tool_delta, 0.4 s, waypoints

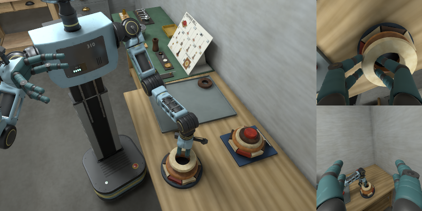R -298 377 474, 99 7 -13, -14 11 -98, 112, tips 19 -66 131, 19 66 131, -19 66 131, -19 -66 131. L 106 882 558, 3 100 9, -30 9 -95, 25, tips 18 20 130, 19 -21 130, -19 -20 131, -19 21 130. Base. Camera 984, -1 72 69, 100 2 0

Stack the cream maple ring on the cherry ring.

R500500500500500500500 L501502508500500500485t501486495i500523491m500525489r500475489 B500500500
